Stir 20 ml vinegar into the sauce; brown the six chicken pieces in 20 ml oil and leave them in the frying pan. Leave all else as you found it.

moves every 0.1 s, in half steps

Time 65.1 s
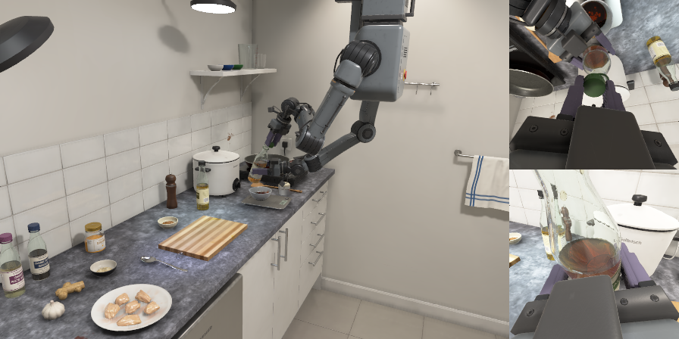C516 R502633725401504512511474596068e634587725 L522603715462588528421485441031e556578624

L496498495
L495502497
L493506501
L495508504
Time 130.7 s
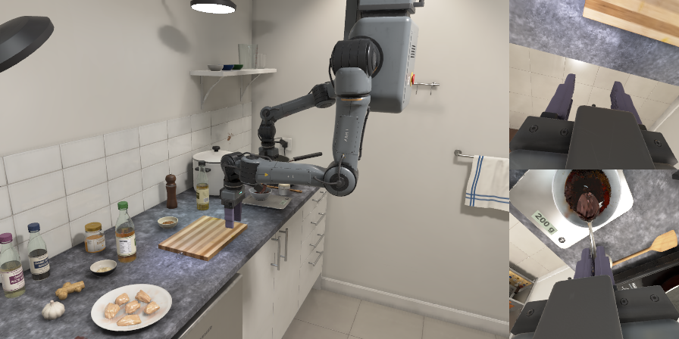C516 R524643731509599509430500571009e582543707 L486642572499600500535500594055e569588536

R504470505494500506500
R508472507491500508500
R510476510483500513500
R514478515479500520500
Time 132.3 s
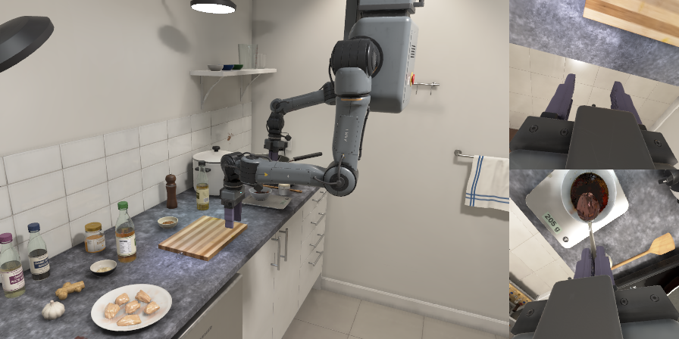C516 R527635734494600494430500571009e593541714 L486642572499600500535500594055e568588536

R488530489520500481500
R490536490515500486500
R493536492511500488500
R495532497509500492500
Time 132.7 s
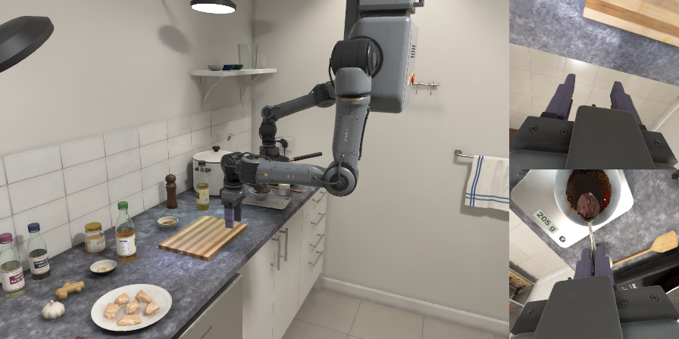C516 R524643732509599508429501571009e582543706 L486642572499600500535500594055e568588536

R494522506
R498512515
R511504518
R524502511
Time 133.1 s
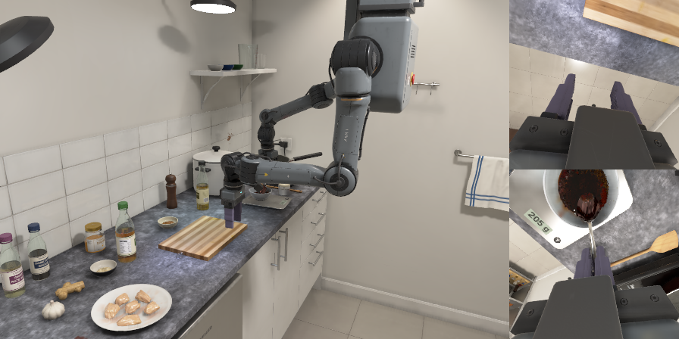C516 R524646734510599510429500571009e578544703 L486642572499600500535500594055e569588536

R535502495
R533500475
R513500461e524502514
R486500455e491500495
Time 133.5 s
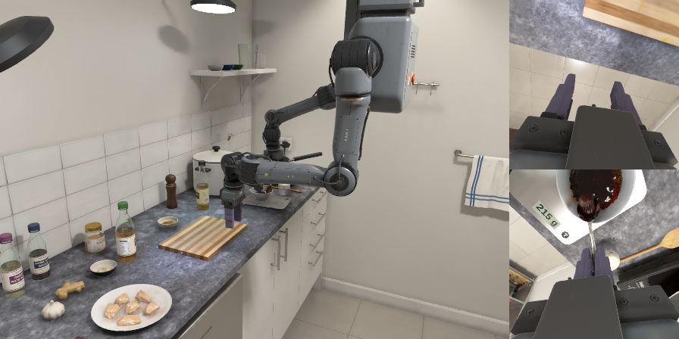C516 R530646730510599510429500571009e587545708 L486642572500600500535500594055e568588536

R462498465
R453500482
R451500509
R456498526
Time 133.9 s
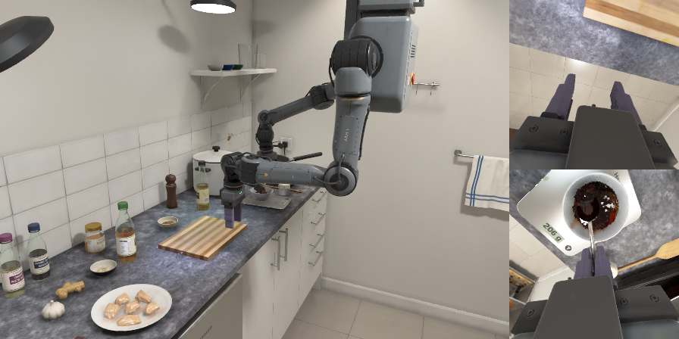C516 R522646725510599510429500571009e577544702 L486642572499600500535500594055e568587536

R473498535
R486496545502500501500e441482453
R505498544
R529502535
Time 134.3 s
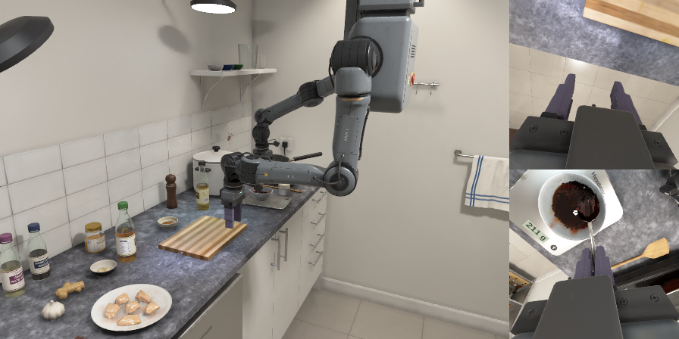C516 R517646734510599510429500571009e565541693 L486642572499600500535500594055e569587536

R543504529
R550502512498500499500
R546500492
R540500470
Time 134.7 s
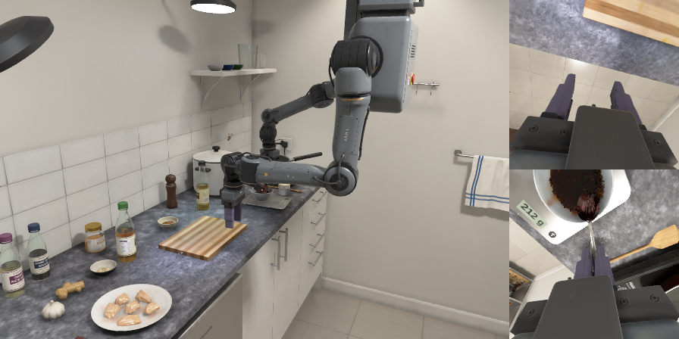C516 R527646737510599510429500570009e580544705 L486642572499600500535500594055e569587536

R526500455
R501500450
R480500454
R461500467
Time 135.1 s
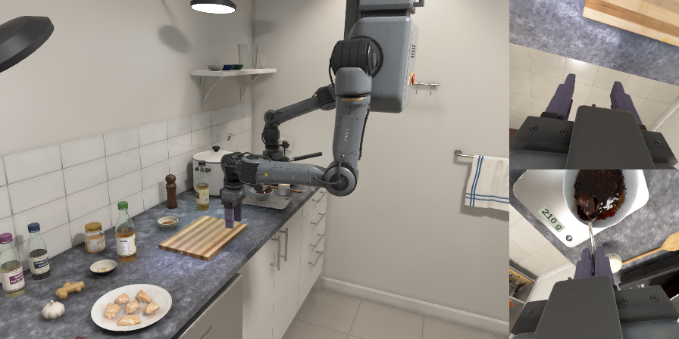C516 R528646727510599510429500571009e586546707 L486642572499600500535500594055e568587536

R451500486
R449500508
R457500527
R476498539
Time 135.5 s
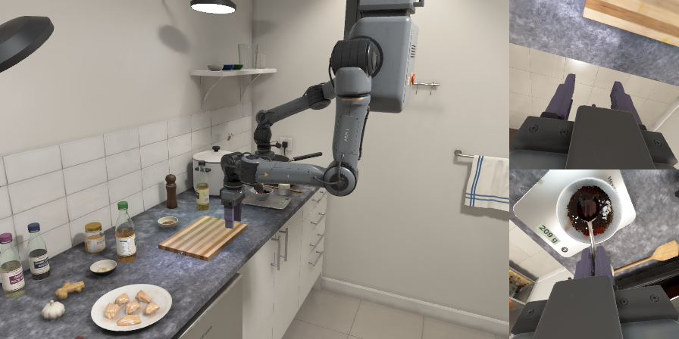C516 R518646728510599509429501571009e572544698 L486642572499600500535500594055e568587536

R489496544502500501500e442478456
R510500543
R530502536
R544502527
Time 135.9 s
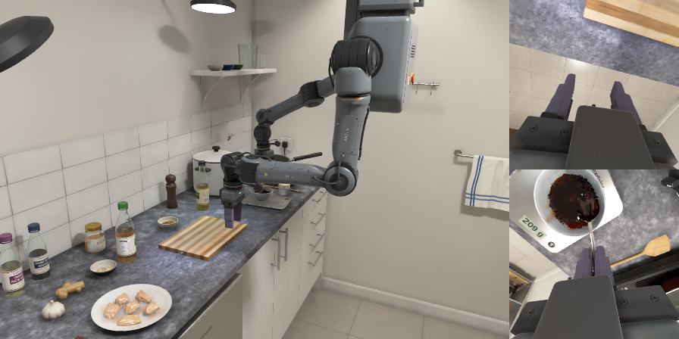C516 R520646736510599510429500571009e568541696 L486642571499600500535500594055e568587536

R549500507
R545500486
R538500466
R521500454
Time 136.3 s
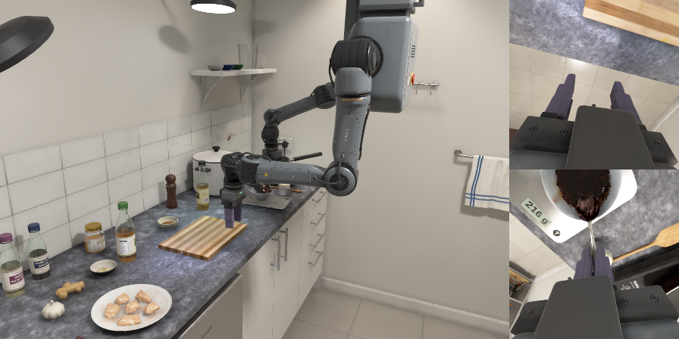C516 R529646734510599510429500571009e585545707 L486642572499600500535500594055e569587536

R498500451
R474500456
R458500469
R451500489
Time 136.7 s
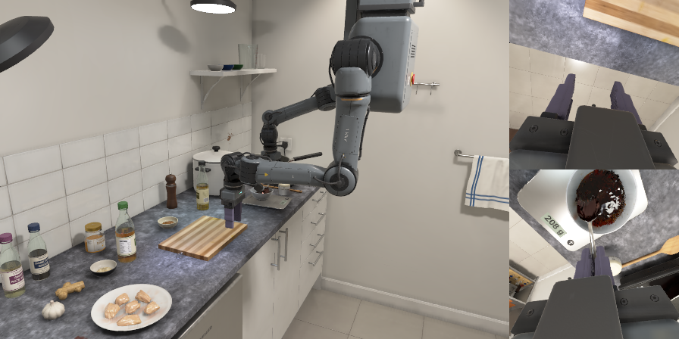C516 R525646725510599510429500571009e584547705 L486642572499600500535500594055e568587536

R449500513
R460500530
R478498538
R492496543
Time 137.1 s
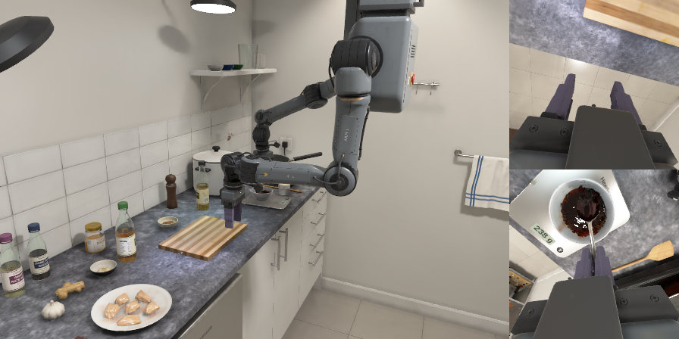C516 R517646730510599509429500571009e569543696 L486642572499600500535500594055e568587536

R511498541
R526500535e515498518
R545504530e549504551
R547502506
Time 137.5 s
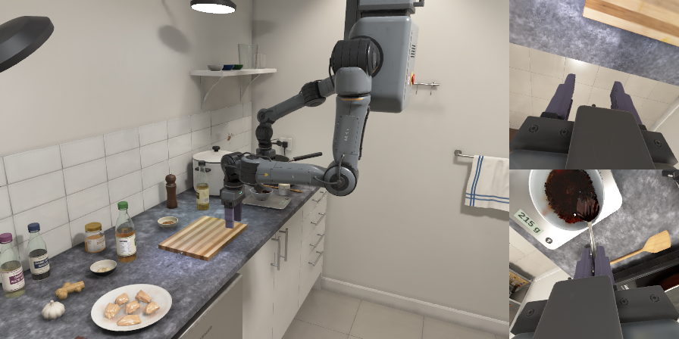C516 R522646738509599510429499571009e570541698 L486642572499600500535500594055e569587536

R550502485
R538500469
R522500457
R500500452
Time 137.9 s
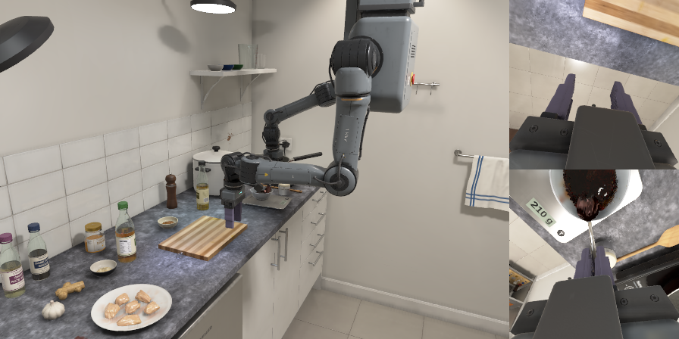C516 R530646732510599510429500571009e586543709 L486642572499600500535500594055e569587536

R481498452
R461498464
R455500482
R471498495
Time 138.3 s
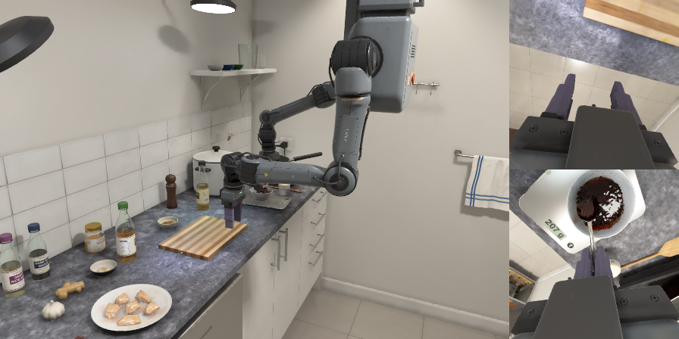C516 R525646725510599510429500571009e580544705 L486642572499600500535500594055e568587536

R491498500
hold
hold
R480502514
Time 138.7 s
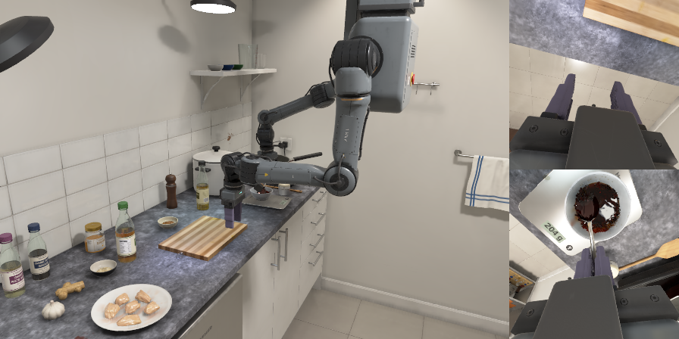C516 R522646725510599510429500571009e579544704 L486642572499600500535500594055e568587536

R464502530
R470498536
R481492546503500502500e442486449
R503498543502500501500e458490460
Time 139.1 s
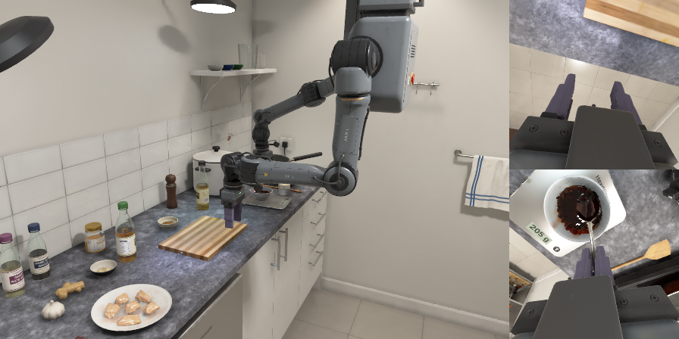C516 R516645733509599510429499571009e566541694 L486642572499600500535500594055e568587536

R528504532499500497500e507500508
R543504529e554512551
R548500516e581512571
R548502493e587510565
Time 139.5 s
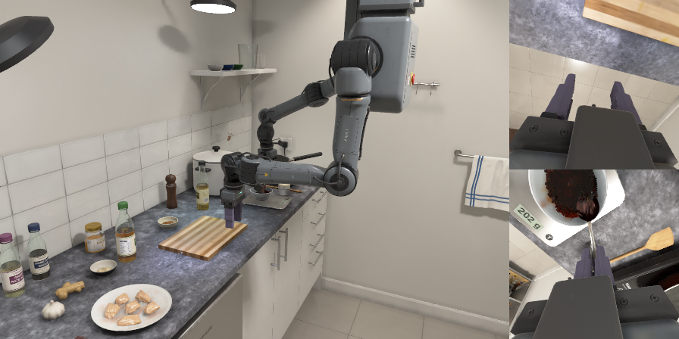C516 R524646738510599510429500571009e574542701 L486642572499600500535500594055e569588536

R542502471
R529500457
R505498450
R482500451
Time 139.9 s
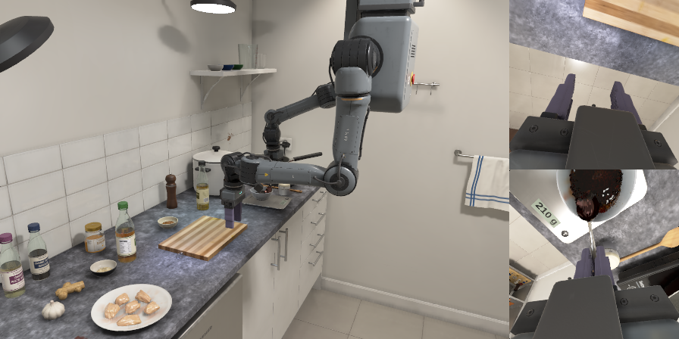C516 R530646730510599510429500571009e587544709 L486642572500600500535500594055e568587536

R463500463
R452500480
R449498505
R454500525
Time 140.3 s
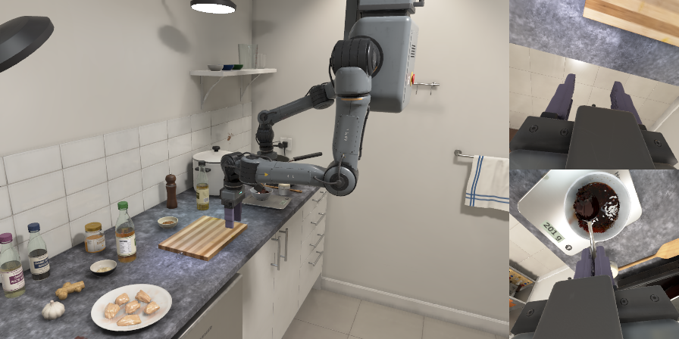C516 R521646726511599510429501571009e576544702 L486642572499600500535500594055e568587536

R472500537
R486496545501500503500e447484459
R505498544e462486469
R525502537501500498500e508500509
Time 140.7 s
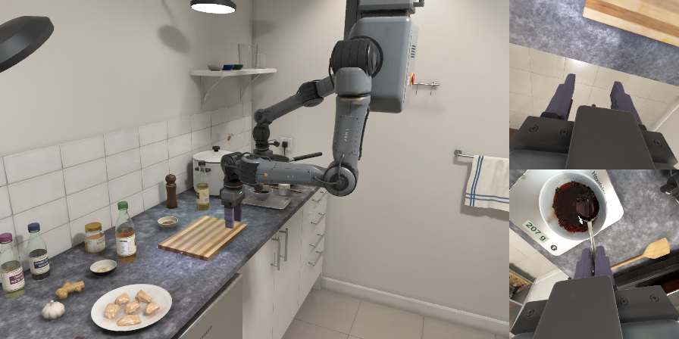C516 R518646734509599509429500571009e564541692 L486642572499600500535500594055e568588536

R539502529501500498500e557514550
R549500514
R548500493
R542502471
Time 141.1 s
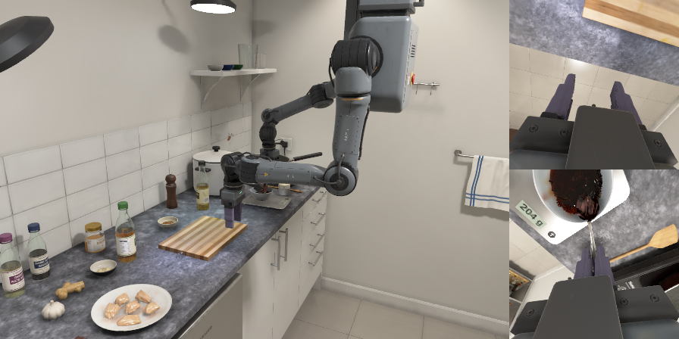C516 R527646737510599510429500571009e580544705 L486642572499600500535500594055e568587536

R525500456
R503498449
R482500451
R464500466
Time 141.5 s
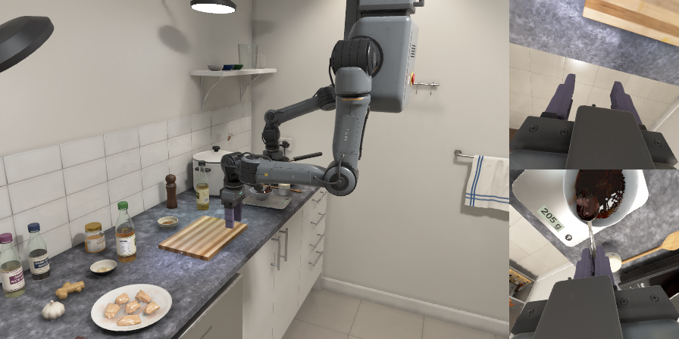C516 R529646727510599510429500571009e587547707 L486642572499600500535500594055e568587536

R452500484
R449500508
R456500526
R475498536
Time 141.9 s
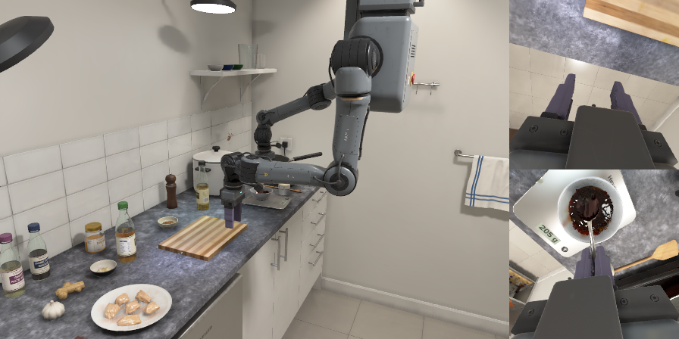C516 R520646727510599509429501571009e573544699 L486642572499600500535500594055e568587536

R487496543
R506500542
R523500536
R542502531
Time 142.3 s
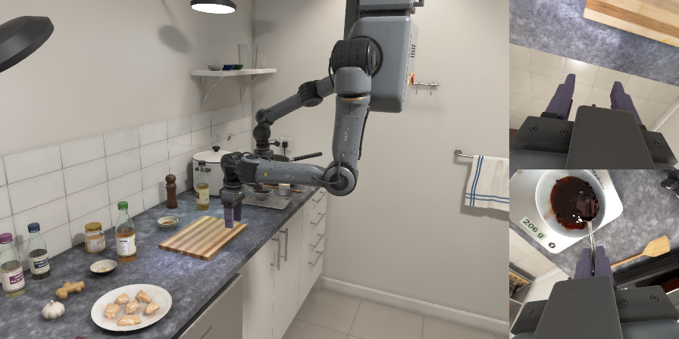C516 R519646736510599510429500571009e566541694 L486642571499600500535500594055e568587536

R548500513
R547500490
R538502469
R526500457
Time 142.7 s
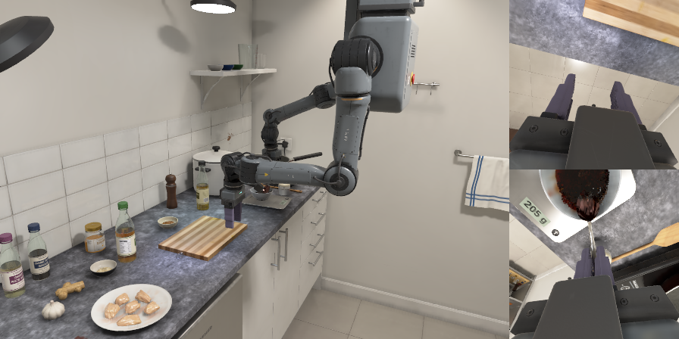C516 R528646736510599510429500571009e584545707 L486642572499600500535500594055e568587536

R505500450e519504511
R483500453
R461498467
R453500482
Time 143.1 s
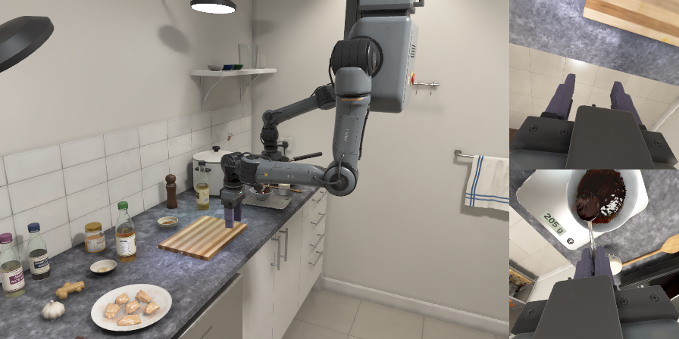C516 R526646726510599510429500571009e584545706 L486642572499600500535500594055e568587536

R449500505
R456500526
R472498537
R486496545502500501500e444480457
